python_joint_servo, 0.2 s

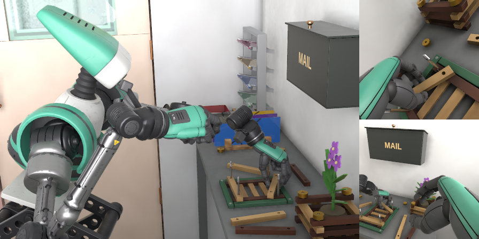R joints 30 58 37 123 101 -75 24, 481 -290 290, 24 66 -71, 90 13 43, 32, tips 15 23 124, 24 70 125, 6 70 125, -10 40 66, -21 39 60. L joints 89 23 -64 86 43 -77 44, 673 22 29, 0 0 -100, -98 21 0, 16, tips 15 -32 125, 24 -63 126, 6 -63 125, -10 -41 66, -21 -39 60. Torso joints 91. Base. Camera 552 -1305 641, -11 95 -29, 99 10 -4
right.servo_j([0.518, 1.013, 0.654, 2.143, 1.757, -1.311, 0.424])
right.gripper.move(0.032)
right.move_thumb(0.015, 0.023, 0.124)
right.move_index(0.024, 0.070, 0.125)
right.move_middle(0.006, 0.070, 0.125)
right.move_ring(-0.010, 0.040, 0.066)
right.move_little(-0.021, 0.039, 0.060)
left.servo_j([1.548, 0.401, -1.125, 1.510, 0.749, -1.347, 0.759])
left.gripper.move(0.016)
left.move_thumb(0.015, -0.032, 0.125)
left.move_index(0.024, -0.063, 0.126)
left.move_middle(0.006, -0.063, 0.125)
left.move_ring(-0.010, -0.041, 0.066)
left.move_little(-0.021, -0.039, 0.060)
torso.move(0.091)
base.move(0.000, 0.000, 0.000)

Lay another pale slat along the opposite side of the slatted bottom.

left.gripper.move(0.001)
left.move_thumb(0.015, -0.034, 0.124)
left.move_index(0.023, -0.060, 0.126)
left.move_middle(0.006, -0.060, 0.125)
